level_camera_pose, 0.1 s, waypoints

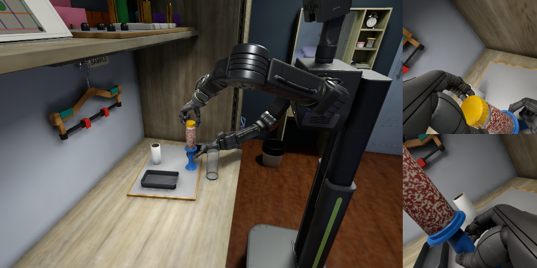R -43 558 881, -60 26 -76, -78 0 62, 18, tips 13 22 105, 19 52 106, 6 53 105, -9 36 47, -18 35 43. L -42 390 875, 2 100 -2, 86 -2 -51, 49, tips 12 -8 104, 20 -70 105, 5 -70 106, -9 -34 52, -18 -33 48. Base. Camera 634, 0 45 89, 100 -1 0
R489639470440526424422500562018t500500500i500500500m500500500r500500500l500500500 L490597469502600498586498449049t500500500i500500500m500500500r500500500l500500500 B500500500

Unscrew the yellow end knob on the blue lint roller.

R489640471440526425422500562003t499528489i498484494m499487494 L489597469500600500529500404049t500499500r500500501l500500502
